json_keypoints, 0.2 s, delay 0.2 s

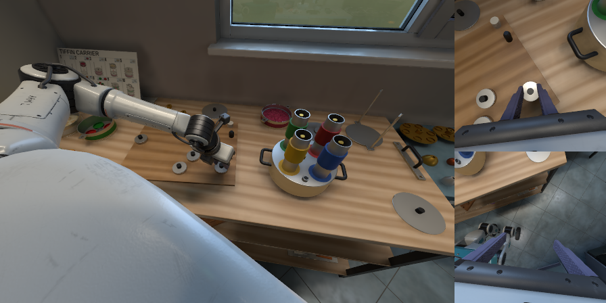R 269 -349 305, 0 0 -100, 0 -100 0, 128. L 438 294 43, 37 5 -93, 14 -99 0, 36. Base. Head 36 49. Camera 133 46 556, 53 39 -75, 59 -81 0
{"right": {"points": [269.4, -349.1, 424.7, 269.5, -275.1, 304.7, 269.4, -423.1, 304.7]}, "left": {"points": [394.5, 287.8, 154.1, 442.4, 266.7, 42.5, 434.4, 322.0, 42.6]}, "base": [0.0, 0.0, 0.000], "head": [0.630, 0.849]}

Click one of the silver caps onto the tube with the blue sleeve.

{"right": {"points": [269.3, -349.2, 425.1, 269.4, -275.2, 305.1, 269.3, -423.2, 305.1]}, "left": {"points": [394.9, 287.9, 152.0, 440.4, 284.6, 40.6, 437.5, 304.4, 40.6]}, "head": [0.629, 0.849]}
